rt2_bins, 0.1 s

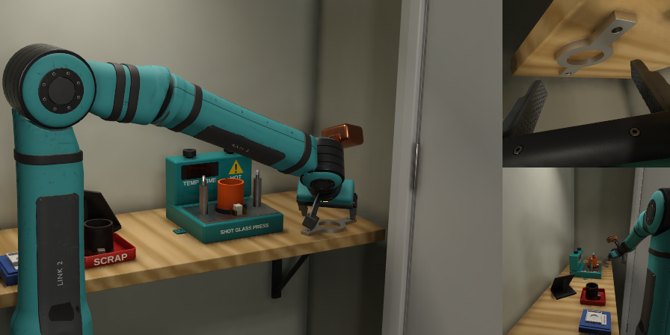R 623 -312 47, 75 10 -65, -13 99 0, 92. Camera -1045 -707 573, 92 31 -25, 33 -94 2

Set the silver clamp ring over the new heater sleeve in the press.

0 131 128 126 128 128 128 42
